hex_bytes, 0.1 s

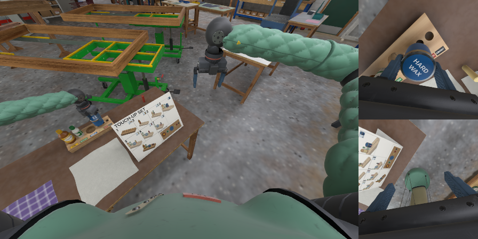R 136 350 488, 0 100 0, 100 0 5, 110. L -603 678 537, 0 100 0, 99 0 -15, 66. Base. Head -3 52. Camera 1640, 0 79 62, 100 0 0

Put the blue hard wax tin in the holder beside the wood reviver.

80080080080080080000074773980980080080070D800800800800800
